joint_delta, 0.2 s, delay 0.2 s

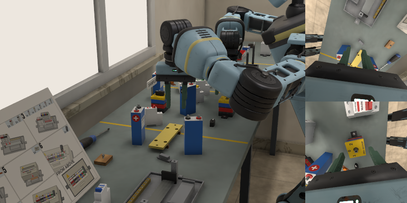R joints 124 23 -97 126 -85 83 12, 339 -49 954, 0 -1 -100, -100 0 0, 74. L joints 117 80 -71 117 -80 109 -37, 392 416 1060, 0 1 -100, 97 25 1, 33. Torso joints 420. Base. Camera 23 1484 1470, 36 -87 -34, -93 -38 -2

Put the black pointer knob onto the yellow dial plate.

R517363525357540512473468 L501500501500501501501500 B500500500
